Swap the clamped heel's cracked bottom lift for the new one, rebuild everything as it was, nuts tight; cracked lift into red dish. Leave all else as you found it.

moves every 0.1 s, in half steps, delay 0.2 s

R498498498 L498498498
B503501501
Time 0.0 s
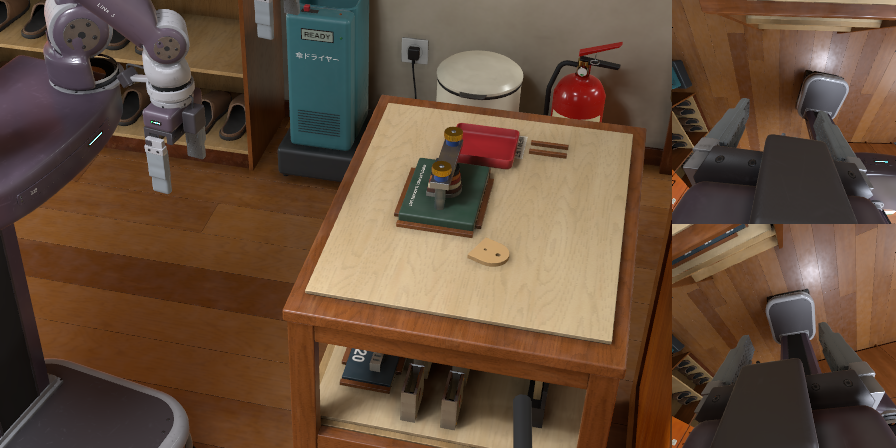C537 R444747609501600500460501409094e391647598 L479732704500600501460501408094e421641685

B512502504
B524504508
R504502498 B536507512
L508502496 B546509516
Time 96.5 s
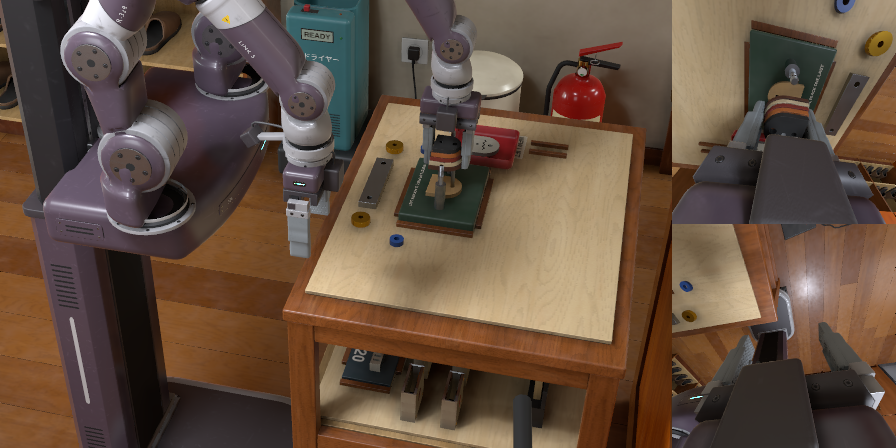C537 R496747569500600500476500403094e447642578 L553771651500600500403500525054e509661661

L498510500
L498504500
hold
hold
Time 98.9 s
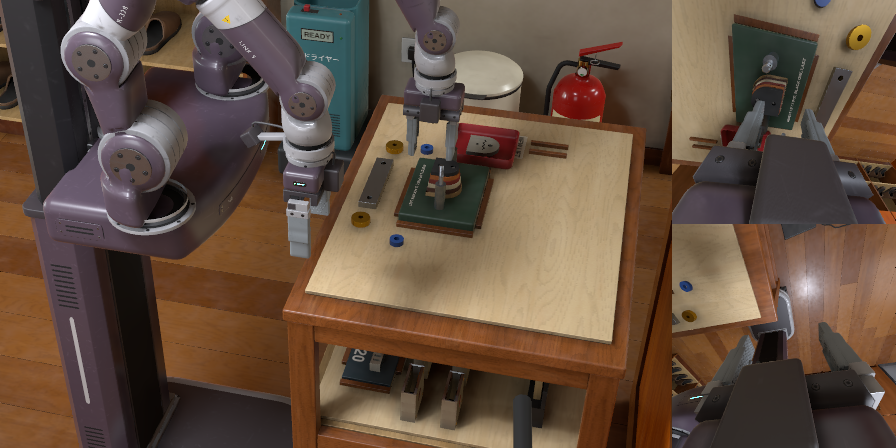C537 R496747569500600500476500403094e447642578 L541769655500600500403500525048e501656663

L414550531
L446542520502498500500
L476526508
L491514503
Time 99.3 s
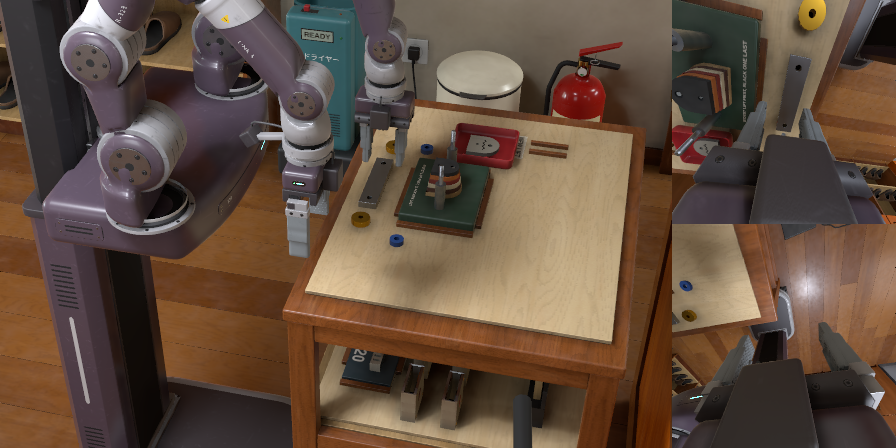C537 R496747569500600500476500403094e447642578 L524778661500600500403500524048e498656665

hold
L498498500
hold
L498500500
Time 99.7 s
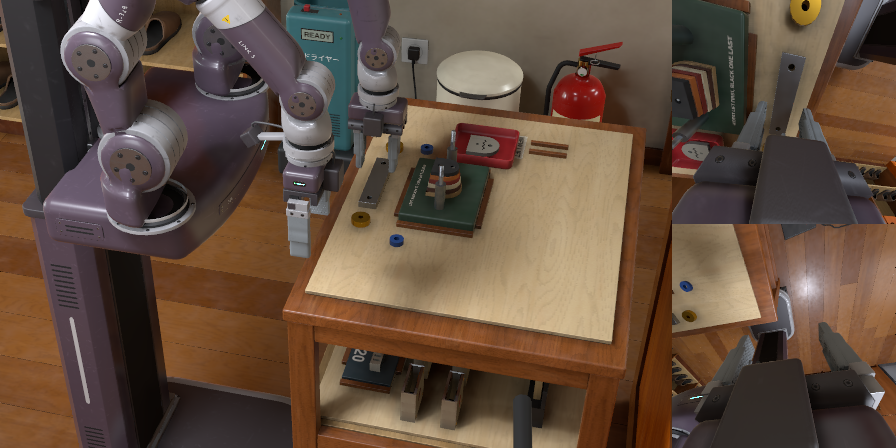C537 R496747569500600500476500403094e447642578 L523780662500600500403500524048e499657665

L500510500
L500522498500502500500
L498534498
L498540500
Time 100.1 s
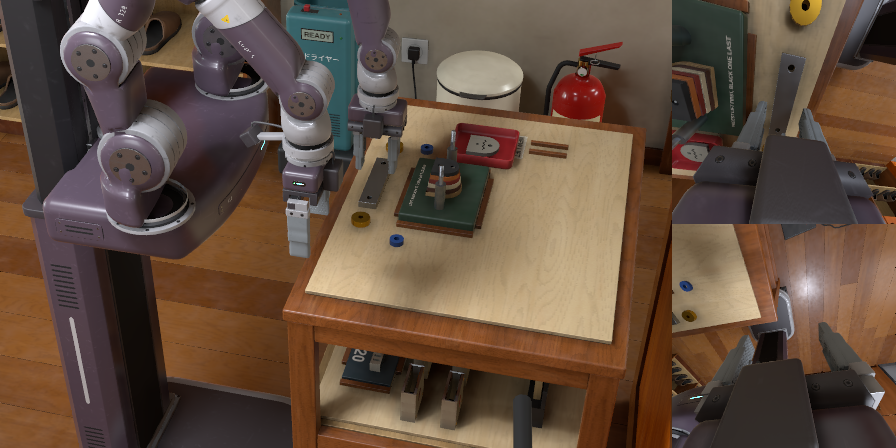C537 R496747569500600500476500403094e447642578 L523782661500600500403500524048e501659665

L498534502
L500520500
L500508500
hold
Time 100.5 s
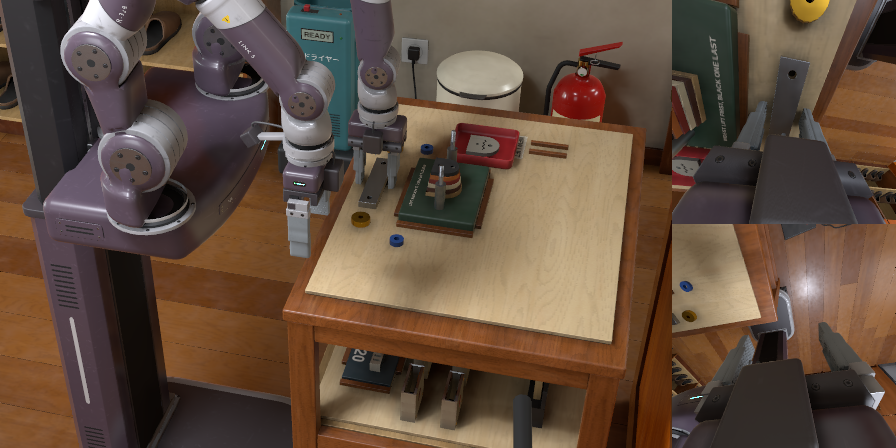C537 R496747569500600500476500403094e447642578 L523790661500600500403500525048e506665664

hold
L498498500500500500460
L498498500500500500460
L498500500500500500460
L498500500500500500490
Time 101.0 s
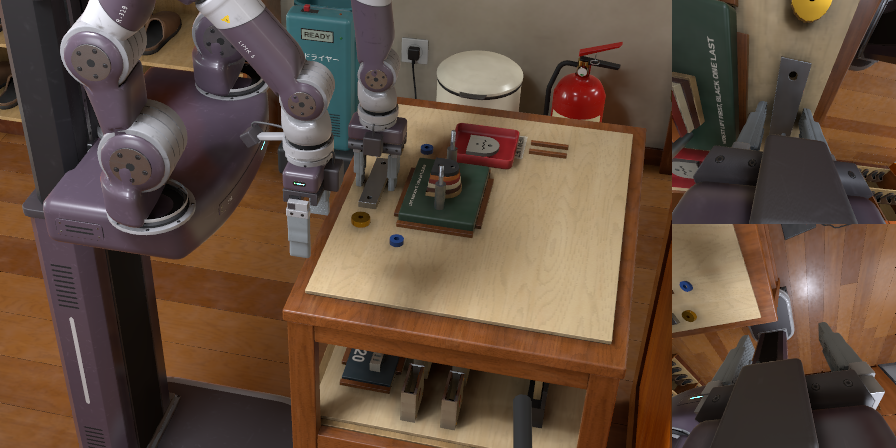C537 R496747569500600500476500403094e447642578 L523790661500600500403500525031e506665664

L498500500500500500490
L500500500500500500490
hold
hold
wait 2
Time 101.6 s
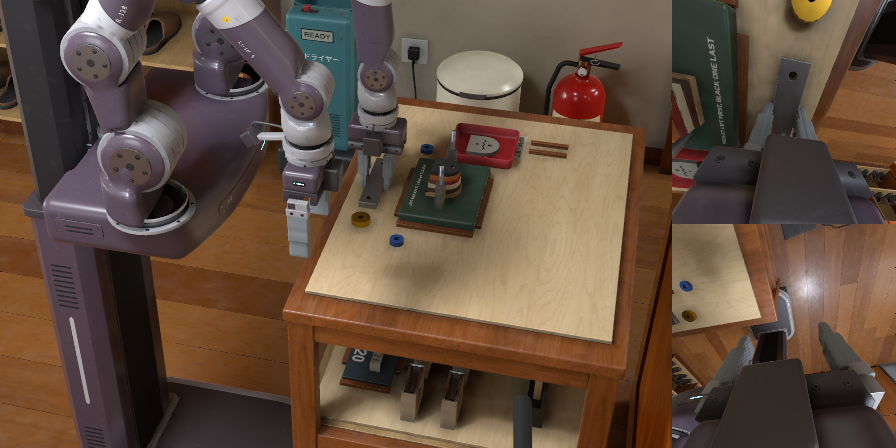C537 R496747569500600500476500403094e447642578 L523790661500600500403500525031e506665664

L498486500
L498468500
L500442500
L507422497
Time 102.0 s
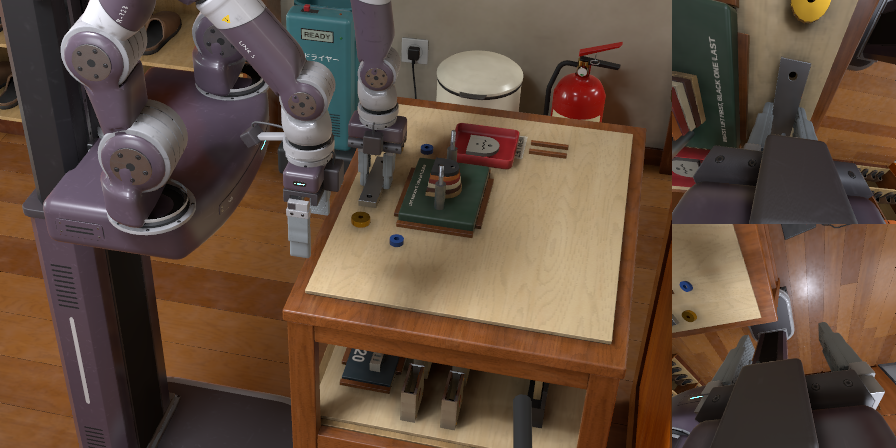C537 R496747569500600500476500403094e447642578 L523787661500600500403500525031e504663664

L524412490
L548408481
L573418473
L592436468498500500500
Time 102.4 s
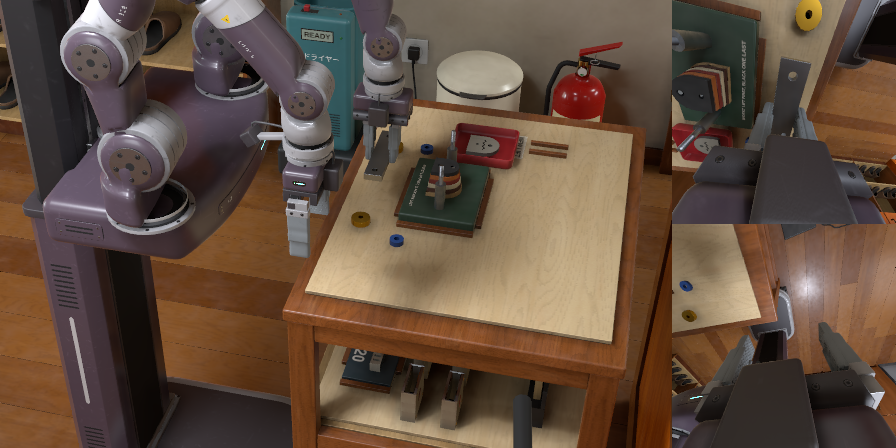C537 R496747569500600500476500403094e447642578 L528770659500600500403500525031e494652665

L597460465
L588480468
L564494478
L539496486
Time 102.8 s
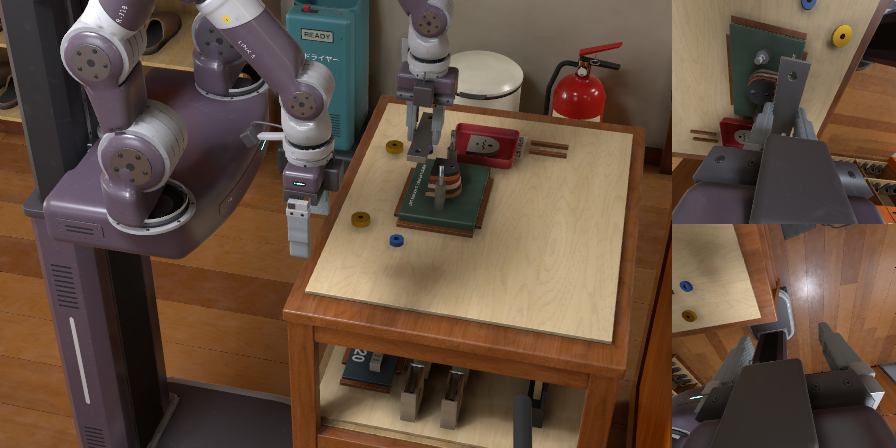C537 R496747569500600500476500403094e447642579 L547761653499600500403499525031e500654663

L517496493
hold
hold
hold
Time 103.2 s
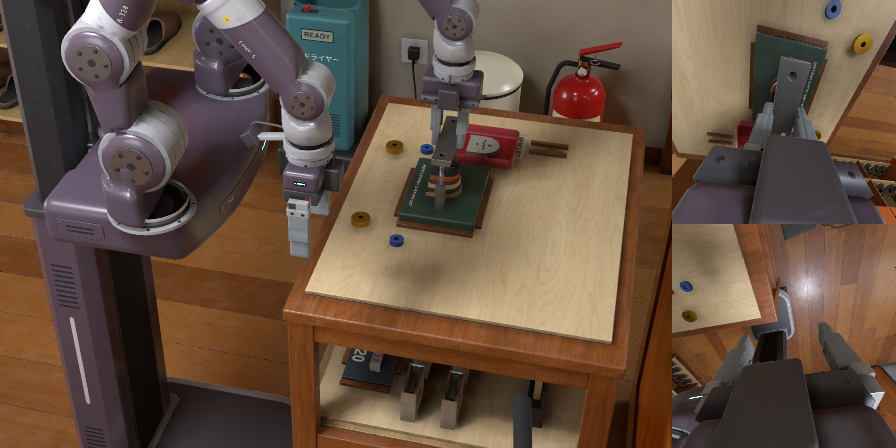C537 R496747569500600500476500403094e447642579 L553761651500600500403500524031e504656662

L498504502
L496512501500502500500
L496512499
L496508499
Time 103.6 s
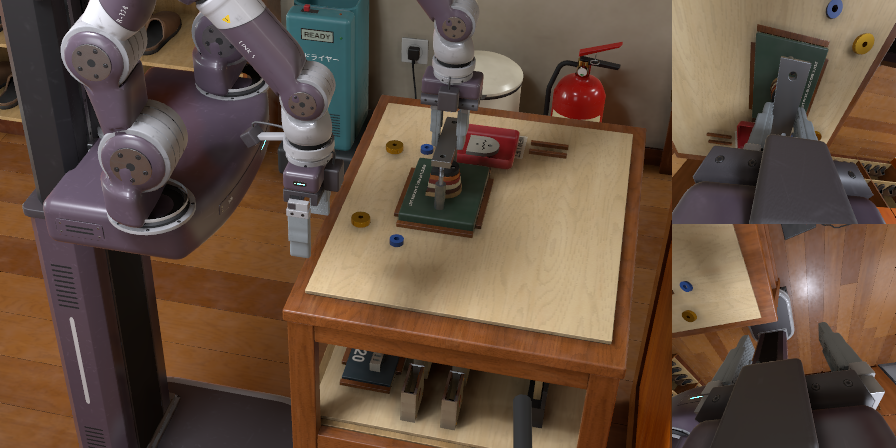C537 R496747569500600500476500403094e447642578 L553762651500600500403500525031e505656662

hold
hold
hold
L498498500
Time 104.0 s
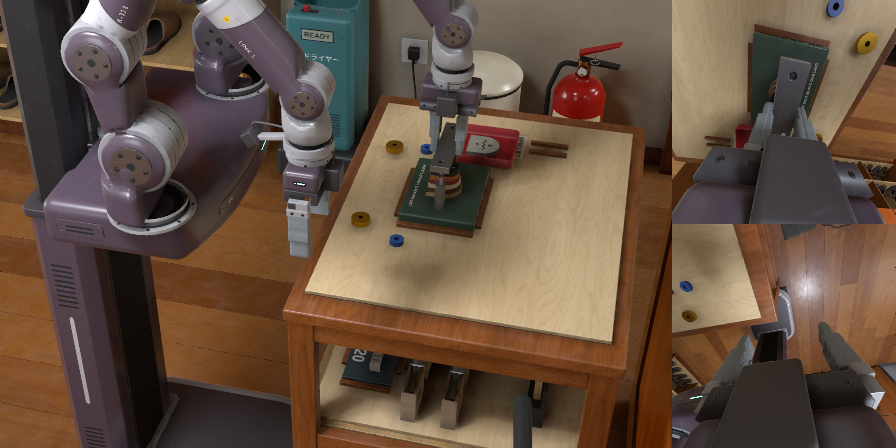C537 R496747569500600500476500403094e447642579 L552764651500600500403500525031e505657661

L500504500
L500506500
L498506500
L498506500
L498508502
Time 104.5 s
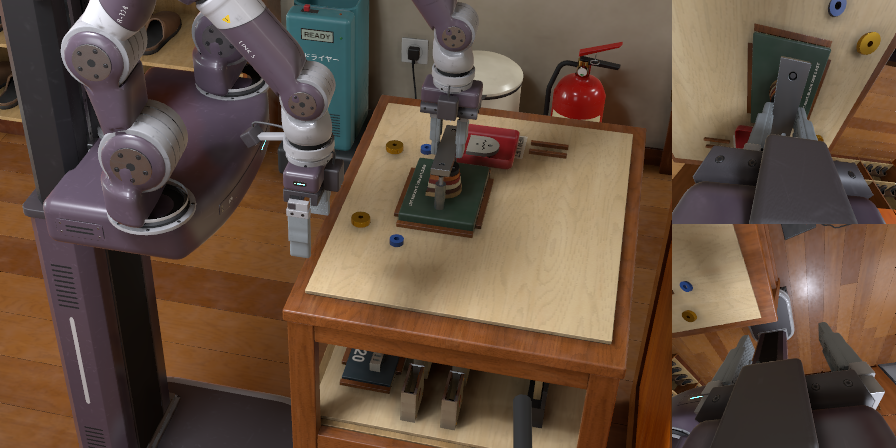C537 R496747569500600500476500403094e447642578 L553766651500600500403500525031e506658661

L498508502
L498508500
L498508500
L498508500
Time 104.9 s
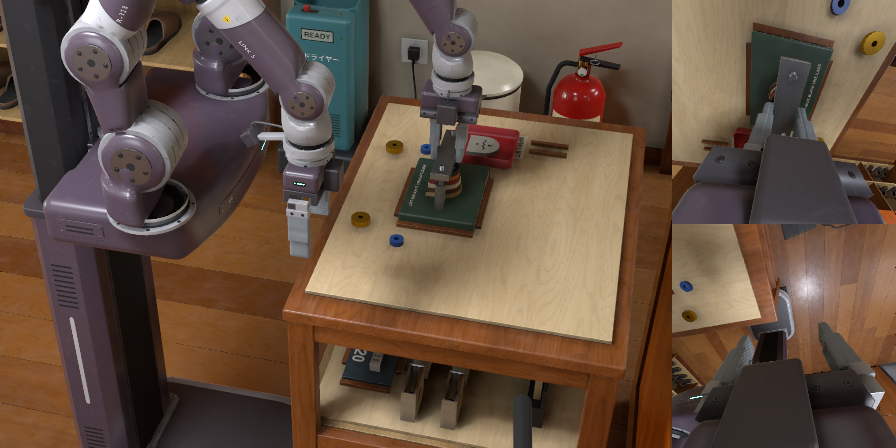C537 R496747569500600500476500403094e447642579 L553769651500600500403500525031e508660661

L498506500
L498506500
L498506502
L498508502
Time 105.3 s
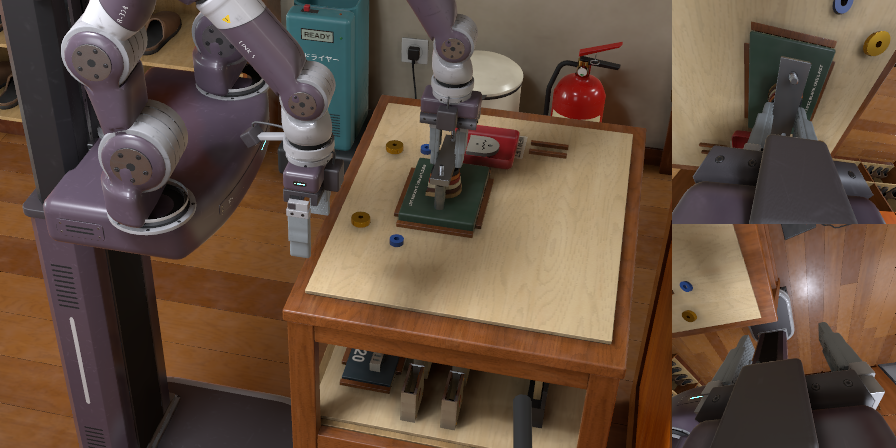C537 R496747569500600500476500403094e447642579 L553771651500600500403500525031e509661661

L498506500
L498496500
hold
hold
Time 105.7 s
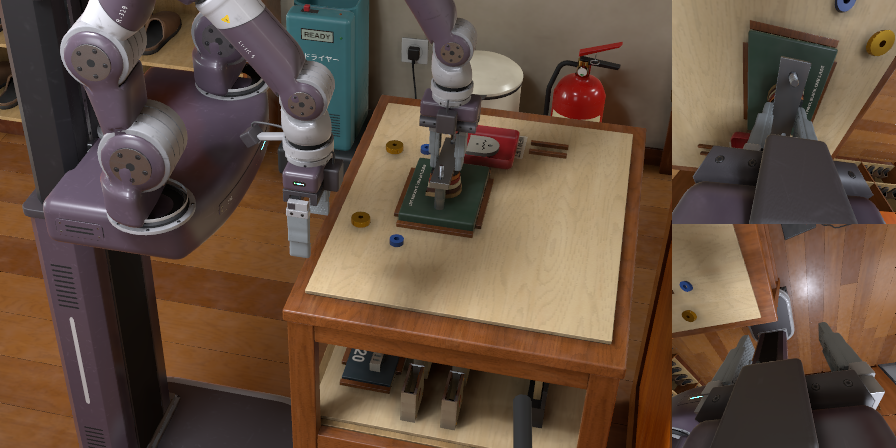C537 R496747569500600500476500403094e447642578 L553772651500600500403500525031e509661660

hold
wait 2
L498496500500500500516
hold
L498486500
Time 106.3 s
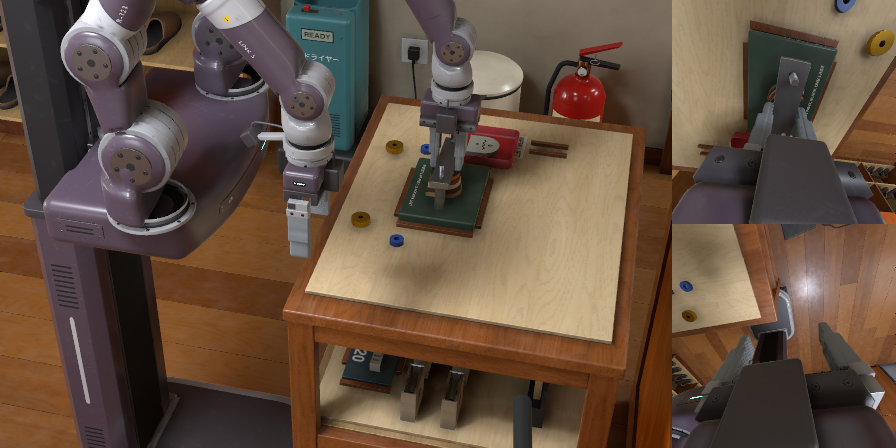C537 R496747569500600500476500403094e447642579 L553772651500600500403500525031e509661660

L496474501500496498500
L496456514500480498500
L494448527500458500500
L492462547500430500500
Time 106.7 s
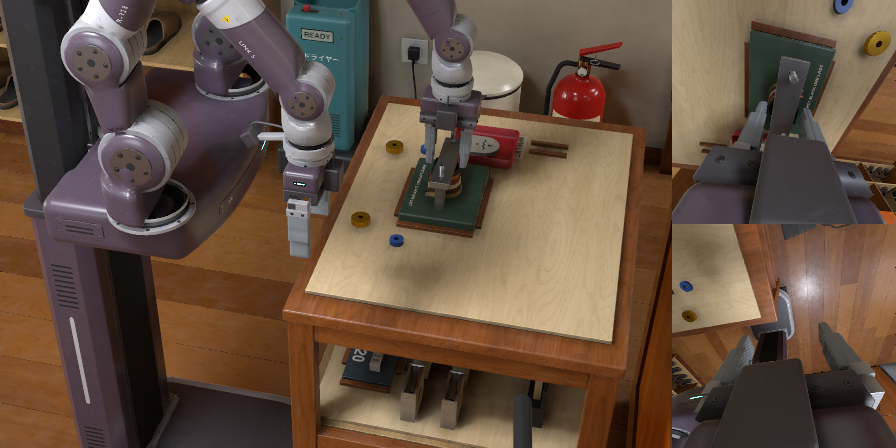C537 R496747569500600500476500403094e447642579 L553768651501600500403501523047e506658662

L490482563500406500490
L487496571500394502500
L486500573500392502500
L488510573502394502500
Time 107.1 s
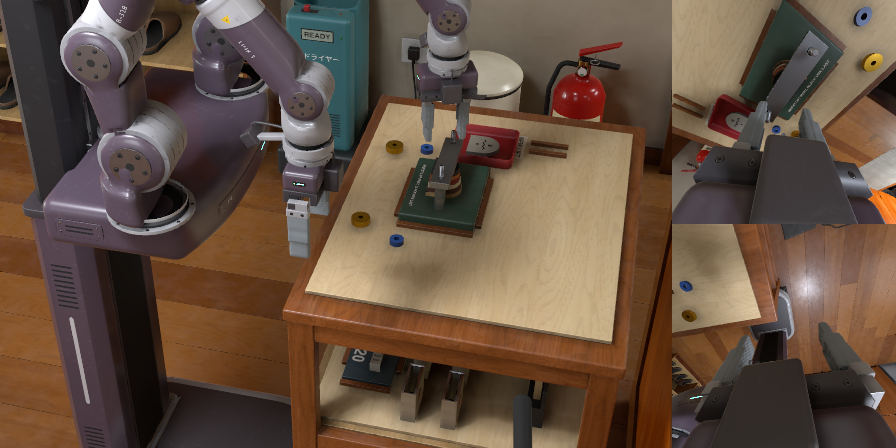C537 R496747569500600500476500403094e447642578 L551762662501600500406501467037e502654668

L488522573502392500500
L487546571502392500500
L487564569502396500500
L490566561502408500500
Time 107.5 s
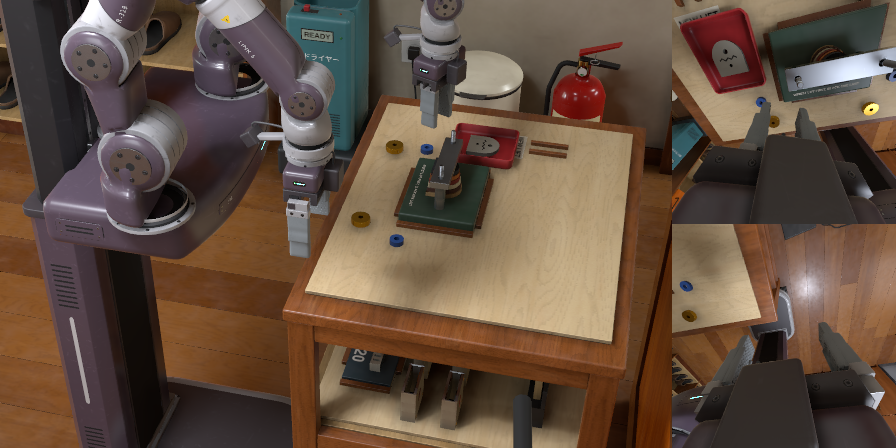C537 R496747569500600500476500403094e447642578 L549765677501600500457500410037e504656675

L492556549500428500500
L493538529500458500500
L496522510
L498510500502498498500
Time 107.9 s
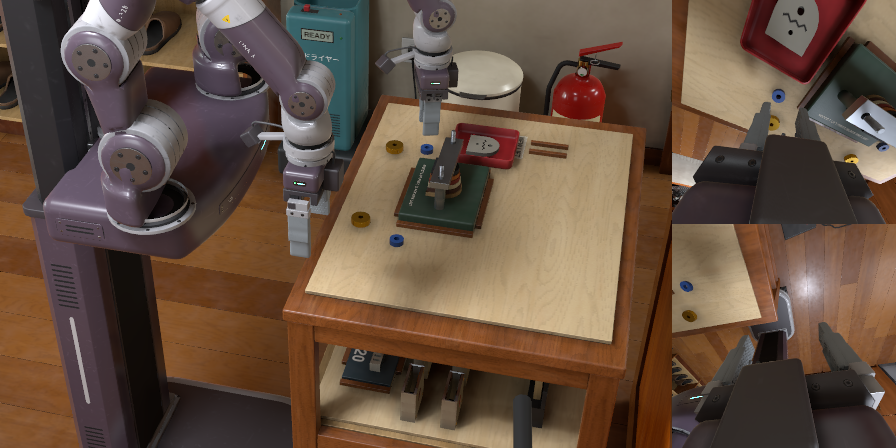C537 R496747569500600500476500403094e447642578 L547778689500600499517499401037e510663682

hold
hold
hold
L500510500
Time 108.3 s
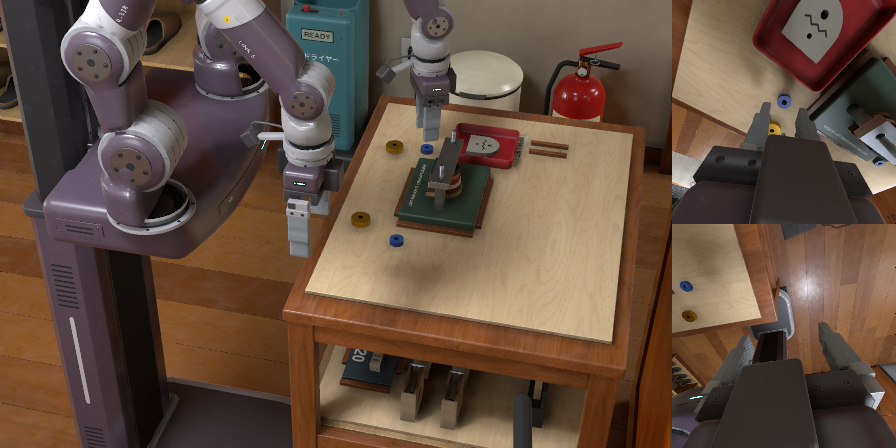C537 R496747569500600500476500403094e447642578 L547780689501600500520500402037e510664682

L500522500
L500534500
L500540500
L498534500
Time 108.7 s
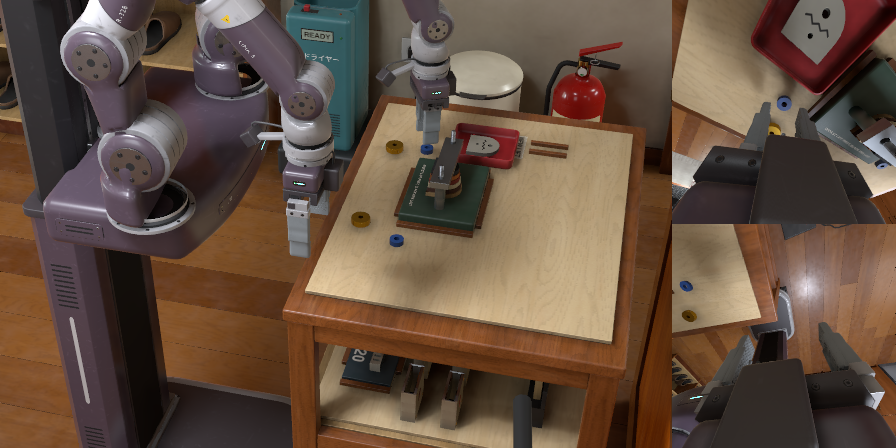C537 R496747569500600500476500403094e447642578 L547784690500600500520500402037e513667683

L498520500
L500506500
hold
hold
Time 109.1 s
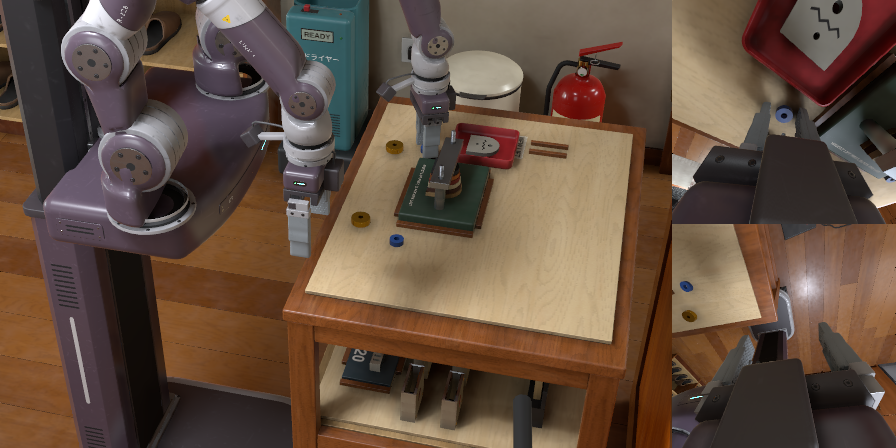C537 R496747569500600500476500403094e447642578 L547790690500600500520500402037e516671683

L498498500500500500462
hold
hold
hold
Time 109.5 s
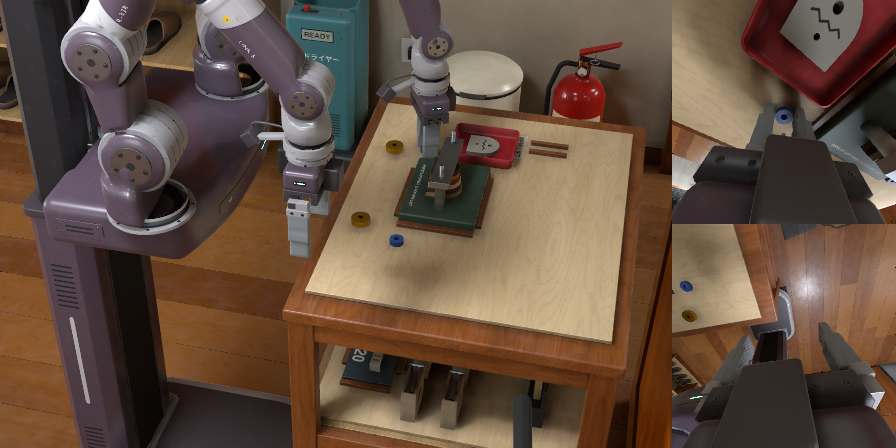C537 R496747569500600500476500403094e447642578 L547790690500600500520500402022e516671683

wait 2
L498480498
L498456498
L498424498
L499404492500504502500
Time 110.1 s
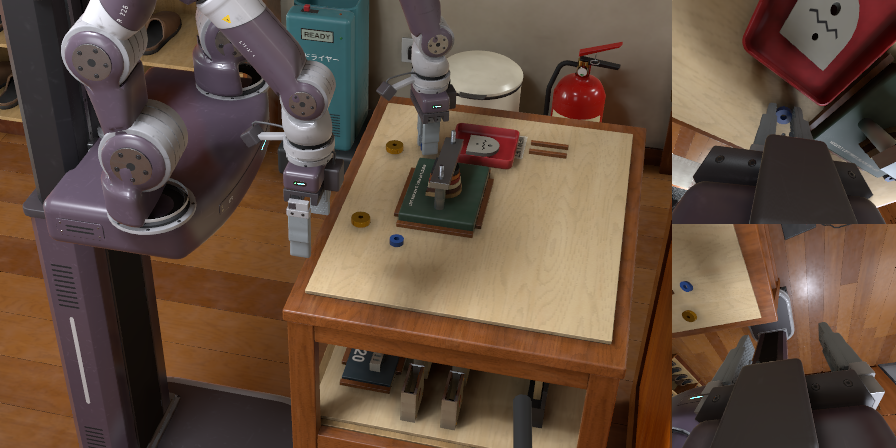C537 R496747569500600500476500403094e447642579 L547786689501600500520500402022e514668682

L509394467500516502500
L518404440500530502500
L528432411500546500500
L535464396498552500500
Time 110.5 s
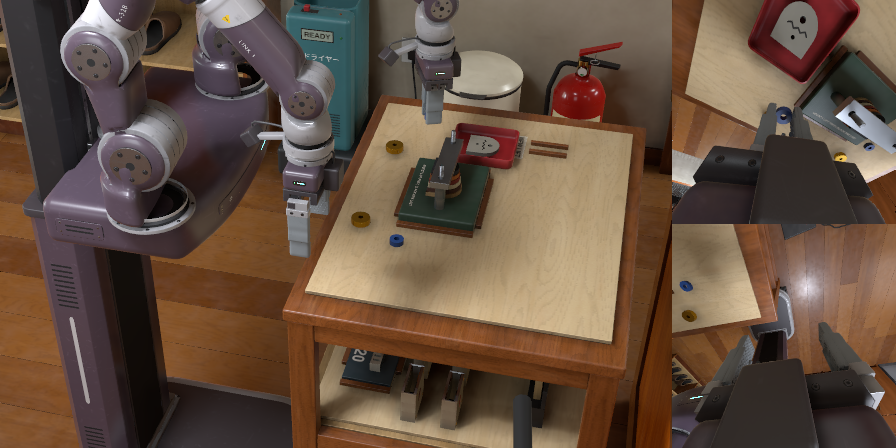C537 R496747569500600500475500403094e447642578 L549766683501600501508501400022e504656677

L528486411498544502500
L520496440498532500500
L509500471498516500500
hold
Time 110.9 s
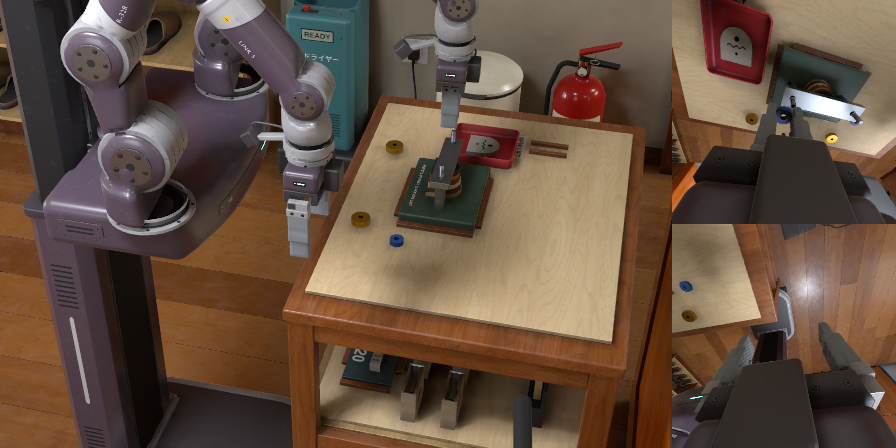C537 R496747569500600500476500403094e447642579 L556761666500600501478501403022e505656669

hold
hold
L498506500
L500514500
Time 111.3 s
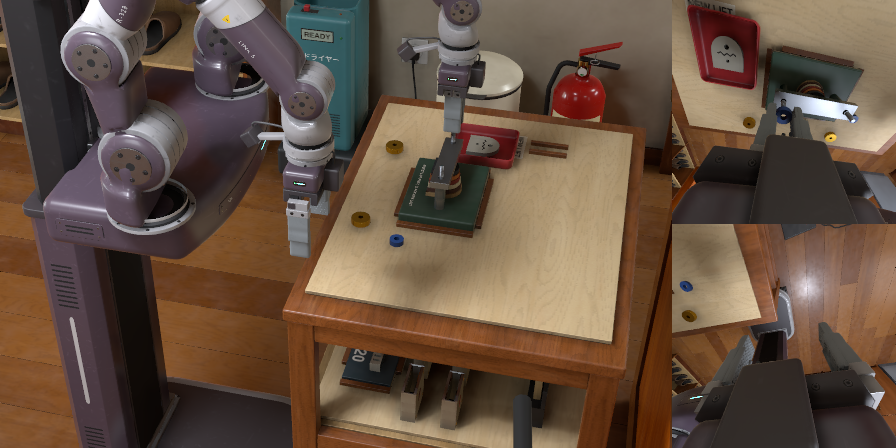C537 R496747569500600500476500403094e447642579 L556761664500600500476500403022e506656668

L500514500
L498510500
L498504500
hold
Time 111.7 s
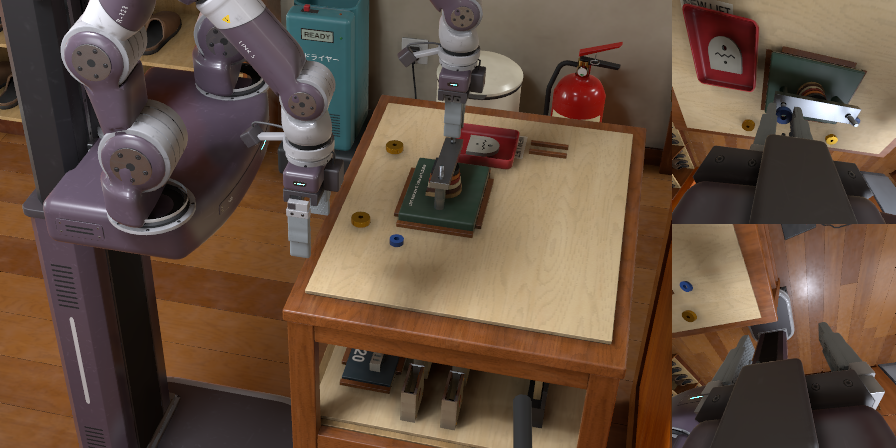C537 R496747569500600500476500403094e447642578 L556764664500600500476500403022e507657668

hold
L498512500
L498524500
L498526502
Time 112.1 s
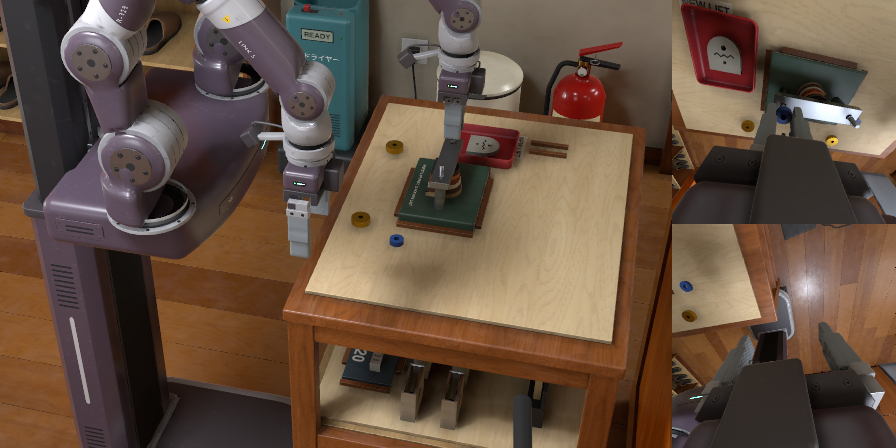C537 R496747569500600500476500403094e447642578 L556765664500600500476500403022e508658668

L498520502
L498510500
hold
hold
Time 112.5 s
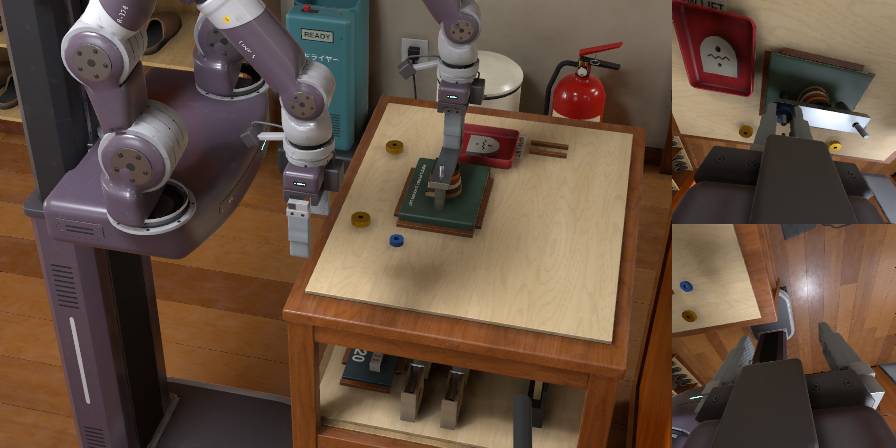C537 R496747569500600500476500403094e447642578 L556770664500600500476500403022e510661668

hold
L498500500500500500515
L498496500
L498488502
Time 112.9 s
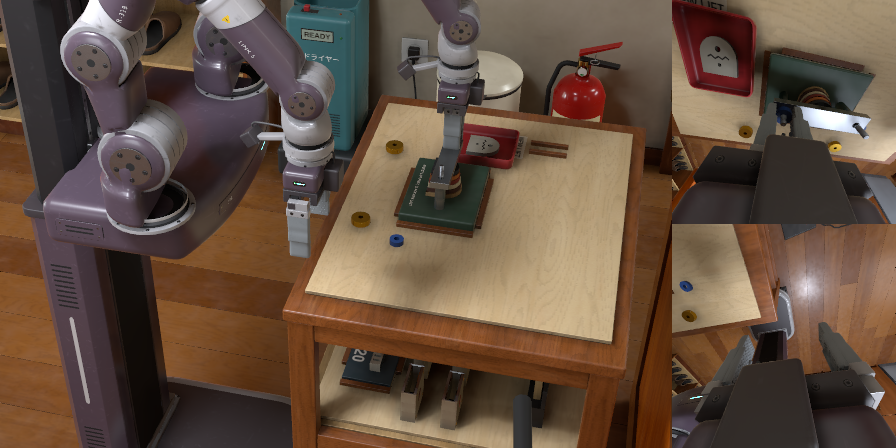C537 R496747569500600500476500403094e447642578 L556770664500600500476500403037e510661668

L498474500
L494454497500502500500
L492442489
L480456471500508500500
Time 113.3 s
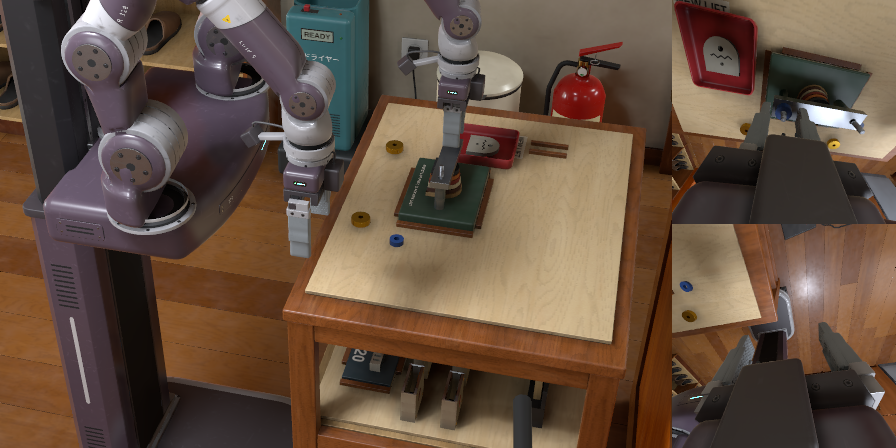C537 R496747569500600500476500403094e447642578 L556765664500600500475500403037e507658668

L468478448500514500500
L455490426500518500500
L447496412500522502500
L444500406500524502500
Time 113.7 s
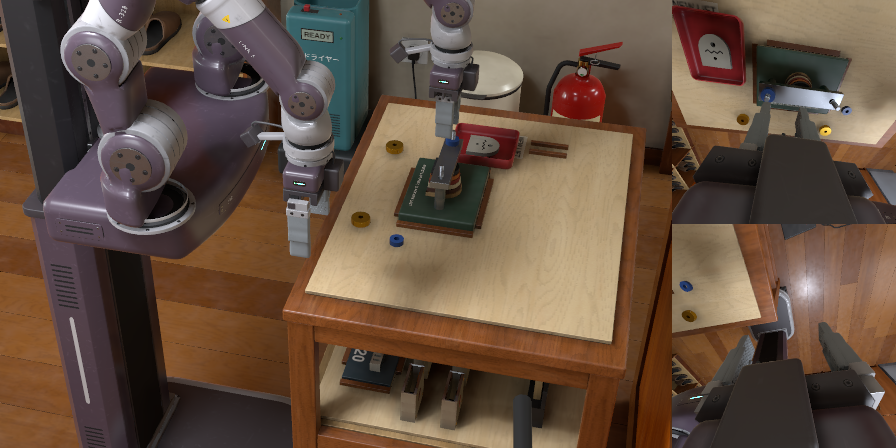C537 R496747569500600500475500403094e447642579 L550758654501600500467501406037e500653664

L442506406498524500500
L442524406498524500500
L444544408500522502500
L450564419500520502500
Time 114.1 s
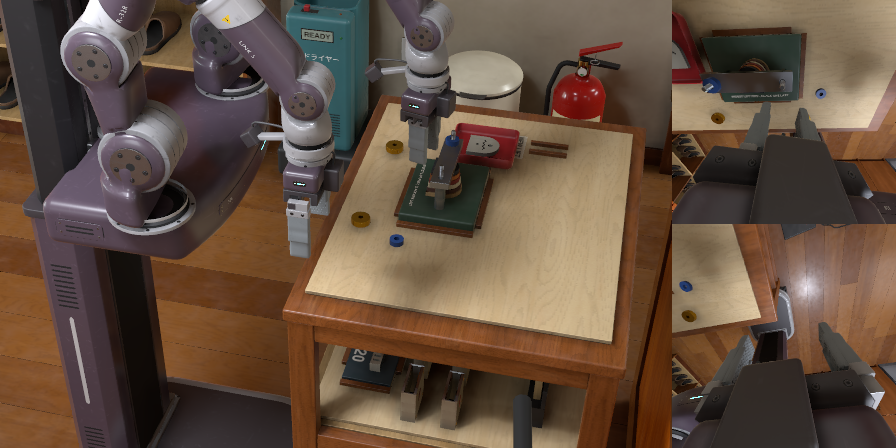C537 R496747569500600500476500403094e447642578 L539760634501600501451501413037e495653655

L462572435498516500500
L476566460496510499500
L487554482
L495538495498502500500
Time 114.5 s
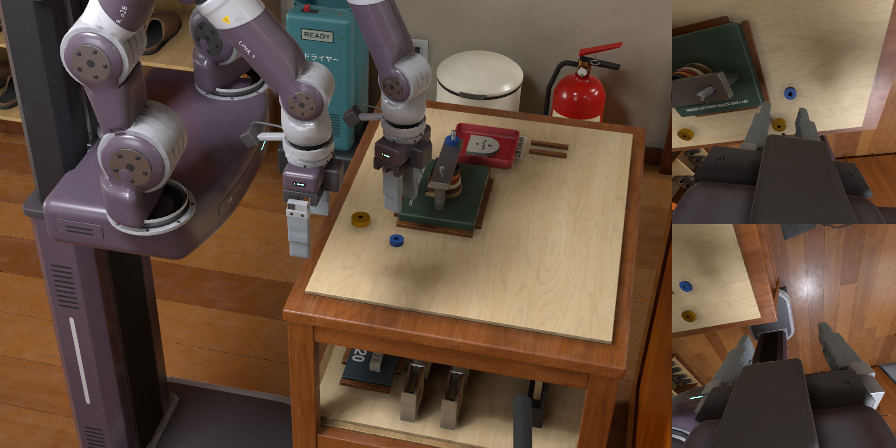C537 R496747569500600500476500403094e447642579 L531774620501600501441501419037e498660643

L498522500
hold
L498502502
hold
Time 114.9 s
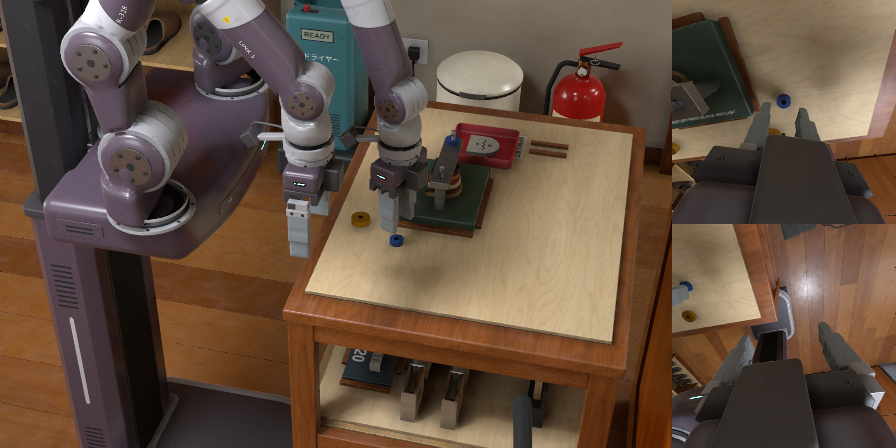C537 R496747569500600500476500403094e447642579 L530780619501600500440500420037e501664641

hold
L500510500
L502522500
L502534500
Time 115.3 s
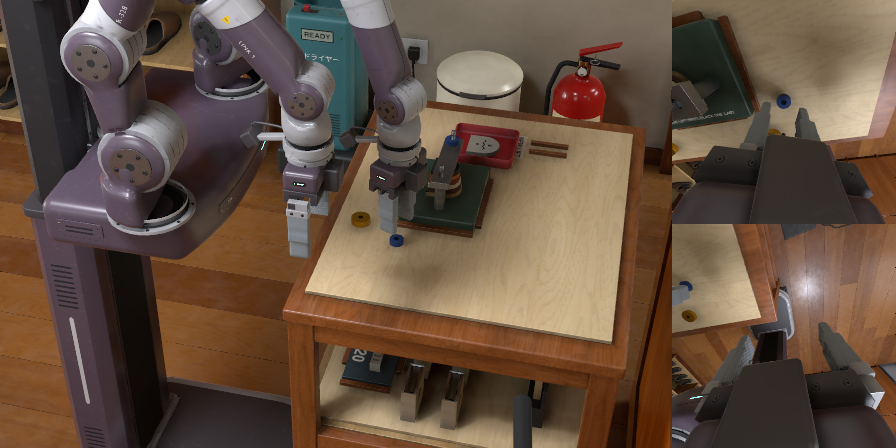C537 R496747569500600500476500403094e447642578 L530781619501600500440500420037e501664641

L500540502
L498534502
L498520502
L500508500
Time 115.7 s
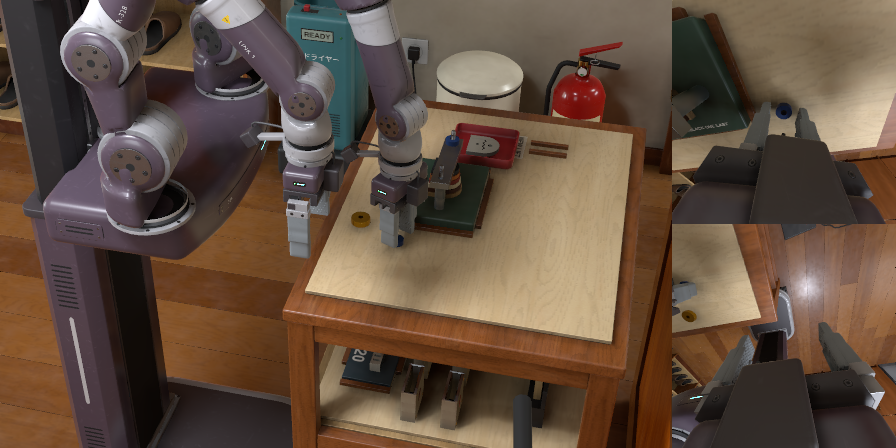C537 R496747569500600500476500403094e447642578 L531789619500600500440500420037e505670638

hold
hold
L498498502500500500462
hold
hold
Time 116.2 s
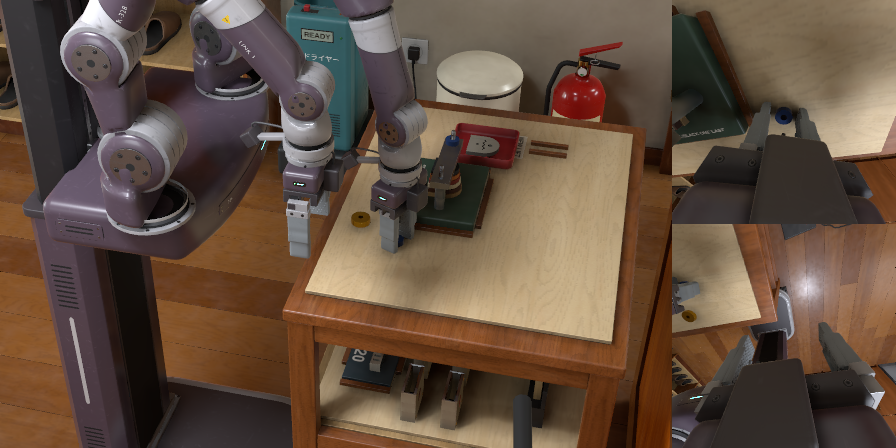C537 R496747569500600500476500403094e447642578 L531790619501600500440500420037e505671638

hold
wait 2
L498480500
L498456500
L500428502
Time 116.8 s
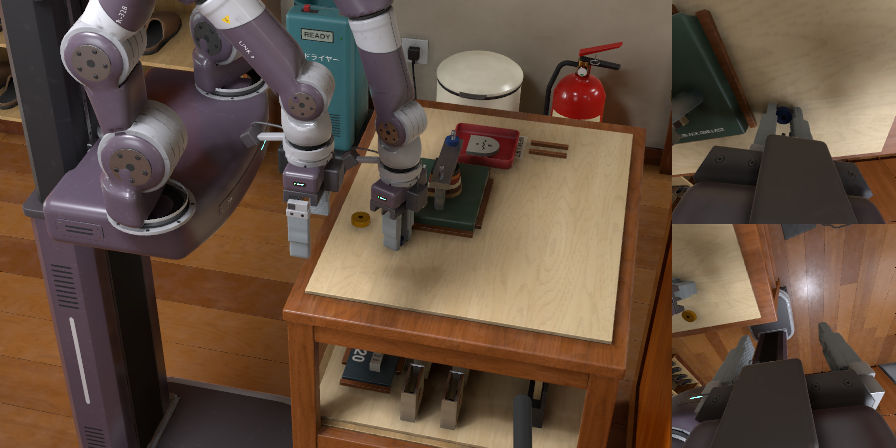C537 R496747569500600500476500403094e447642578 L531790619500600500440500420022e505670638

L503406507500496502500
L520398524500486502500
L544404544500474502500
L566432565502460500500
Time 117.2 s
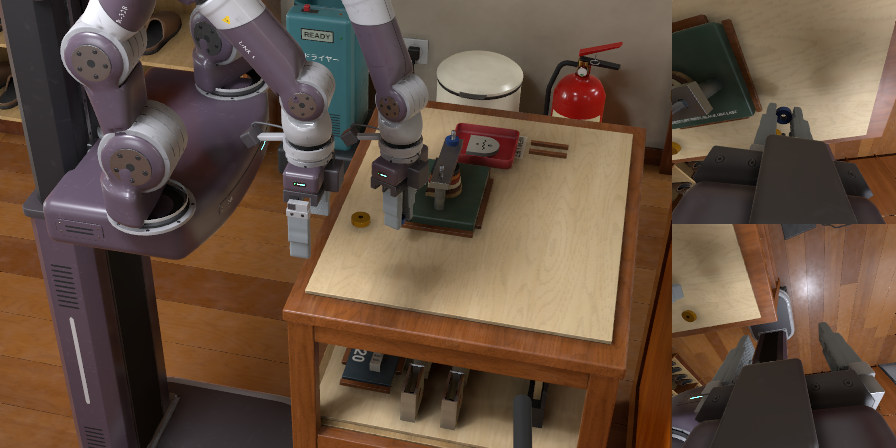C537 R496747569500600500476500403094e447642578 L531774620501600499442500418022e498658645

L577460575502454500500
L565484563502462500500
L544496544502474498500
L521500524502486498500
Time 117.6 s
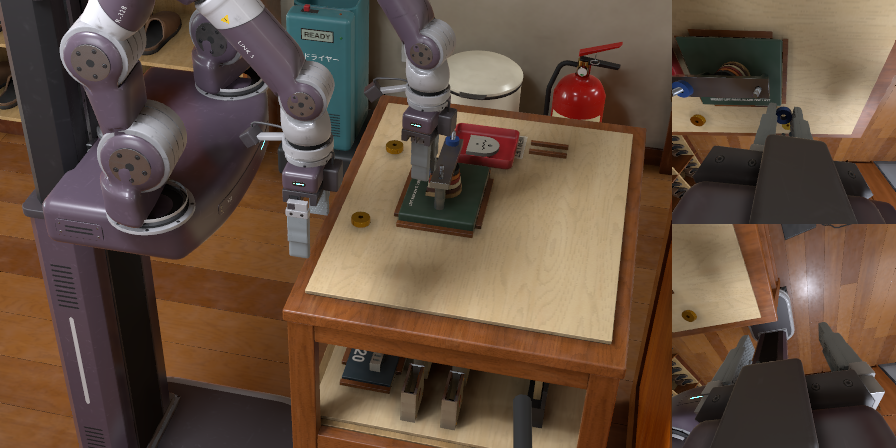C537 R496747569500600500476500403094e447642578 L545761633500600499467499406022e501655654

hold
L500498502
hold
hold
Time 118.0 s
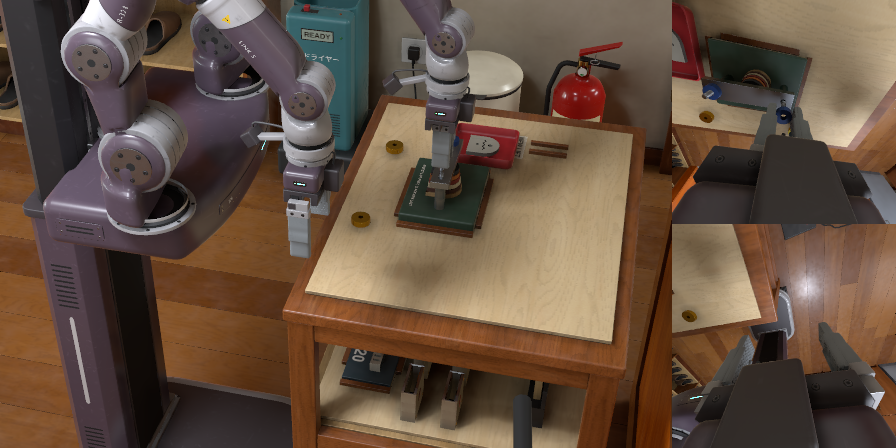C537 R496747569500600500476500403094e447642578 L549761637500600500475500403022e502656655

hold
L498506502
L498514502
L498516502
L498512502
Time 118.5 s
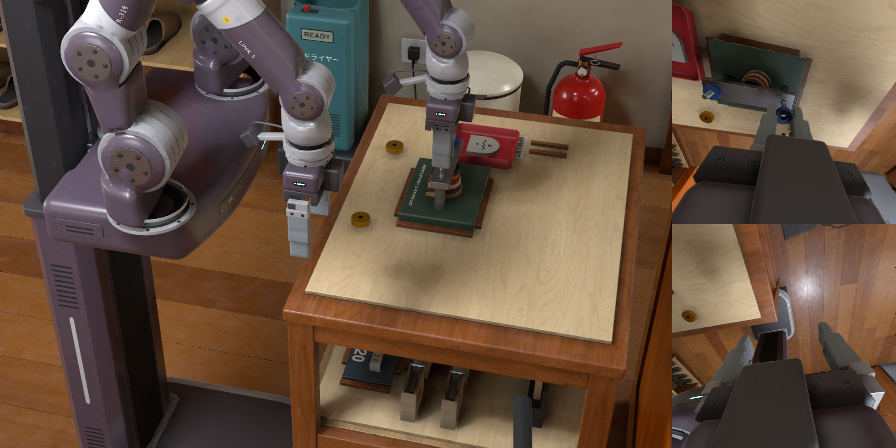C537 R496747569500600500476500403094e447642578 L549762637500600500475500403022e503657655

hold
L498500500
hold
hold
